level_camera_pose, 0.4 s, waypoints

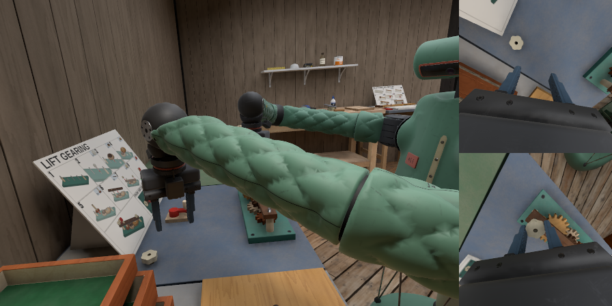R 67 265 823, 0 100 0, 84 0 -54, 35. L -137 266 477, -7 99 10, 91 2 41, 58. Base. Camera 380, -2 25 97, 100 7 0
R517566456500600500584500446035 L466567369493599510591502541058 B500500500

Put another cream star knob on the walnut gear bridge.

R517568456500600500584500446000 L450572373499600501598501518058 B500500499
